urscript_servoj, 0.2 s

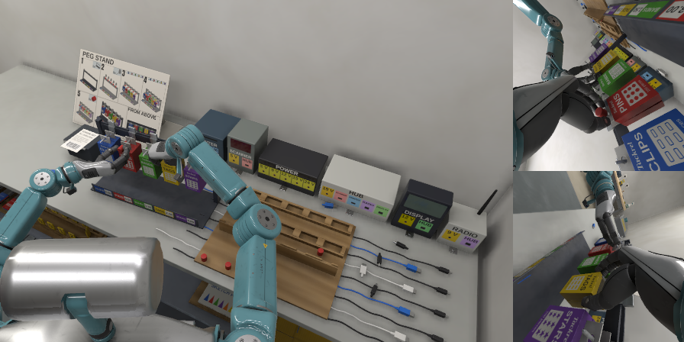R joints 99 7 -59 65 66 -71 -27, 679 17 177, 40 -9 -91, 32 95 5, 56, tips 15 11 125, 21 82 126, 4 82 125. L joints 65 38 -36 80 128 -37 -152, 715 171 196, 94 -34 4, 35 93 -10, 21, tips 15 -29 124, 21 -64 125, 4 -65 125. Torso joints 202. Base. Camera -123 -229 948, 72 -2 -70, 1 -100 5
servoj([1.7305, 0.1256, -1.0234, 1.1290, 1.1487, -1.2308, -0.4794]) # right
rq_move(106) # right
set_thumb([0.015, 0.011, 0.125]) # right
set_index([0.021, 0.082, 0.126]) # right
set_middle([0.004, 0.082, 0.125]) # right
servoj([1.1398, 0.6665, -0.6273, 1.3938, 2.2364, -0.6500, -2.6582]) # left
rq_move(200) # left
set_thumb([0.015, -0.029, 0.124]) # left
set_index([0.021, -0.064, 0.125]) # left
set_middle([0.004, -0.065, 0.125]) # left
set_torso([0.202])
set_base([0.000, 0.000, 0.0000])

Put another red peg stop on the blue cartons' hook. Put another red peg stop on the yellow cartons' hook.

rq_move(103) # right
set_thumb([0.015, 0.010, 0.125]) # right
set_index([0.021, 0.083, 0.126]) # right
set_middle([0.004, 0.082, 0.126]) # right
servoj([1.1397, 0.6668, -0.6273, 1.3947, 2.2364, -0.6497, -2.6578]) # left
rq_move(194) # left
set_thumb([0.015, -0.027, 0.124]) # left
set_index([0.021, -0.065, 0.125]) # left
set_middle([0.004, -0.066, 0.125]) # left
set_base([0.000, 0.000, 0.0002])
